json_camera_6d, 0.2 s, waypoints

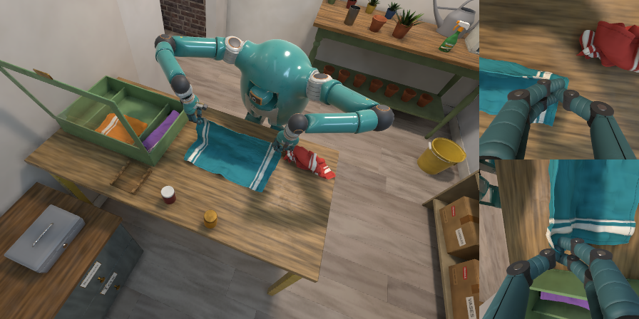R -192 -192 1164, 16 43 89, -33 87 -36, 0, tips 0 -2 144, 12 6 147, -12 1 146. L 186 -49 1106, -10 34 93, 95 33 -2, 0, tips 0 1 142, 12 0 144, -12 -6 147. Base. Camera 1021, 9 -57 -81
{"right": {"position": [-0.192, -0.192, 1.164], "rotation": [0.929, 0.238, -0.283, -0.333, 0.872, -0.360], "gripper": 0.000, "thumb": [0.000, -0.002, 0.144], "index": [0.012, 0.006, 0.147], "middle": [-0.012, 0.001, 0.146]}, "left": {"position": [0.186, -0.049, 1.106], "rotation": [0.311, -0.881, 0.358, 0.945, 0.327, -0.017], "gripper": 0.000, "thumb": [0.000, 0.001, 0.142], "index": [0.012, 0.000, 0.144], "middle": [-0.012, -0.006, 0.147]}, "base": [0.000, 0.000, 0.000]}

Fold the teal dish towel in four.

{"right": {"position": [-0.202, -0.170, 1.166], "rotation": [0.930, 0.259, -0.262, -0.340, 0.877, -0.339], "gripper": 0.000, "thumb": [0.000, 0.018, 0.133], "index": [0.012, -0.011, 0.138], "middle": [-0.012, -0.015, 0.138]}, "left": {"position": [0.174, -0.025, 1.105], "rotation": [0.309, -0.888, 0.342, 0.947, 0.321, -0.023], "gripper": 0.000, "thumb": [0.000, -0.011, 0.135], "index": [0.012, 0.009, 0.139], "middle": [-0.012, 0.010, 0.138]}, "base": [0.000, 0.000, 0.000]}
